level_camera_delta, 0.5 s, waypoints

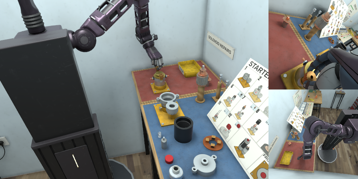R 73 530 989, 0 100 0, 53 0 -85, 17, tips 13 24 104, 20 53 105, 4 54 105, -9 34 48, -18 34 43. Base. Camera 645, -6 56 83, 99 11 0

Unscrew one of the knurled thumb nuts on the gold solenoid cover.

R499500499499372500485t501523491i498490497m500492497r500501499l500501499 B500500500
